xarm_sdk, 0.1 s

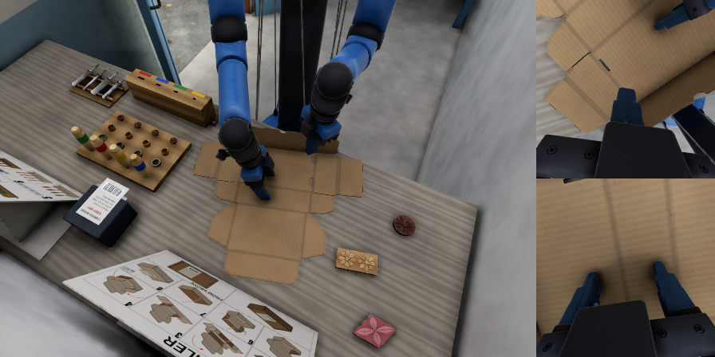R 541 -27 18, 0 31 -95, 100 0 0, 69. L 466 82 112, 6 -10 -99, -74 -67 2, 0. Base. Camera 960 52 770, -50 -9 -86, -16 99 -1
right.set_servo_cartesian([540.7, -26.8, 18.3, -180.0, -17.8, 90.1])
right.set_gripper_position(620)
left.set_servo_cartesian([465.7, 82.1, 111.9, 178.8, -6.6, -47.8])
left.set_gripper_position(0)
base.move(0.0, 0.0, 0.0)

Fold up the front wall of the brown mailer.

right.set_servo_cartesian([542.0, -26.9, 9.1, -180.0, -17.8, 90.1])
right.set_gripper_position(633)
left.set_servo_cartesian([509.2, 124.8, 106.7, 178.5, -3.9, -31.8])
base.move(0.0, -0.1, 0.0)
